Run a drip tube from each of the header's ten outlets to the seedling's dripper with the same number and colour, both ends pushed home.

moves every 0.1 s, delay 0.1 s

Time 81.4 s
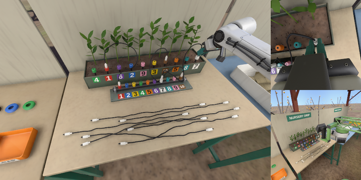C550 R596600398488581558598500520011e609557279 E488550

R500509499499500500500
R500511500498500500500
R500515500497500500500
R500520500496500500500
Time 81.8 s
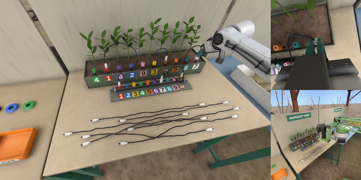C550 R596602398488581557598500520011e608558279 E488550

R499524499
R499527499496501499500
R499525499495501499500
hold
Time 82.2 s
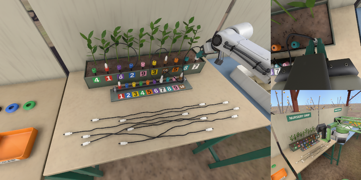C550 R596604399488581558598500520011e608559279 E488550

R499523499
R500521499
R499509499497500500500e498498502
R499498500500500500500e503496499
R499495500
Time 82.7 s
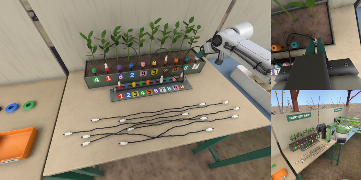C550 R595603398488581558598500520011e609558278 E488550

R500495500
hold
hold
R500495500501500501510
R500495500501500501508
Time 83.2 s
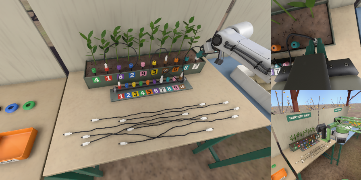C550 R596603398488581557598500520011e608558279 E488550

hold
hold
hold
hold
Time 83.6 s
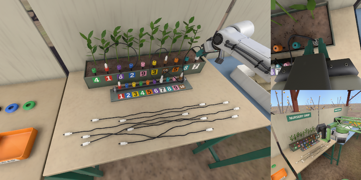C550 R595601399488581558598500520019e609557279 E488550

R500501497
R501495494
R503487488499499498500
R504477482498497496500
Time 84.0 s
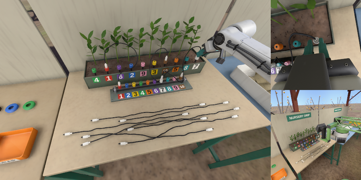C550 R596599396488581557598500521019e611557277 E488550

R505470475495494493500
R506469470493492491500e520475489
R505475468491490488500
R503486466490489487500
